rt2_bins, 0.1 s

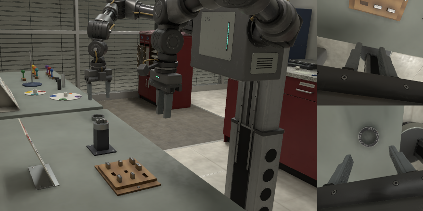R 492 -336 111, -1 0 -100, -98 -19 1, 74. L 444 215 189, 0 0 -100, 7 -100 1, 33. Base. Camera 861 1058 464, -41 -87 -26, -91 42 4

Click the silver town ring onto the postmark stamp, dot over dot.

0 129 127 116 128 127 119 84 127 129 128 128 128 128 179 128 128 128
